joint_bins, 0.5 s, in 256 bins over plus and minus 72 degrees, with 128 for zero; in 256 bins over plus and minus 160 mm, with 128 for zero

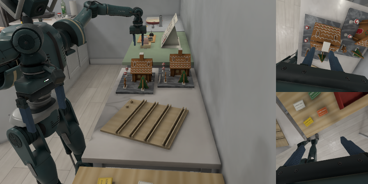R joints 122 69 -99 104 -74 107 -144, 402 -359 385, 0 0 -100, 0 -100 0, 110. L joints 35 112 -54 71 -68 81 70, 230 716 276, 0 0 -100, 96 28 0, 42. Torso joints 480. Base. Camera 842 -761 722, -35 82 -46, 93 38 -4

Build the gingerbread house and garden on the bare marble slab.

128 128 128 128 128 128 128 255 133 137 124 131 131 132 124 97 128 128 128 128
